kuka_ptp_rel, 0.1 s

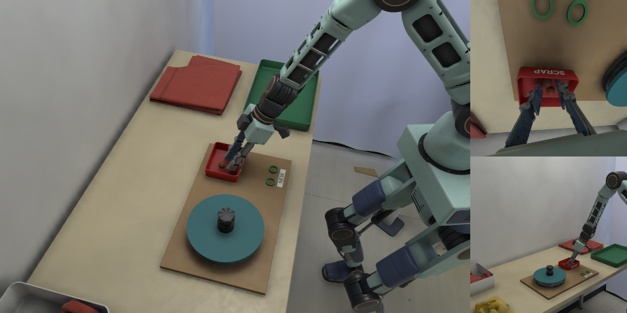R joints 21 42 -1 113 81 11 77, 560 -153 51, 42 3 -91, -7 100 0, 31. Torso joints 373. Base. Camera 664 577 900, -10 -65 -75, -99 10 5

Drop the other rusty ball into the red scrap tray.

PTP_REL {A1 -2.78, A2 -1.80, A3 -3.35, A4 0.26, A5 -4.02, A6 2.13, A7 5.17}
